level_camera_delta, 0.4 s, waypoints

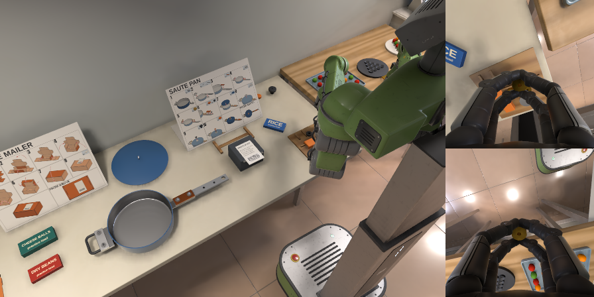R 746 1090 1223, 0 100 0, -96 0 -28, 0, tips 19 -7 146, 18 5 145, -18 4 146, -18 -7 146. L 423 1105 1125, 0 100 1, 100 0 8, 0, tips 19 3 146, 18 -3 146, -18 -4 145, -18 2 146. Base. Camera 2041, -3 77 64, 100 3 0

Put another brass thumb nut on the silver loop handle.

R424487484500431500500t500510496i500486492m500484492r500515492 L446489472499432501500t499488494i500515492m500514493r500484492
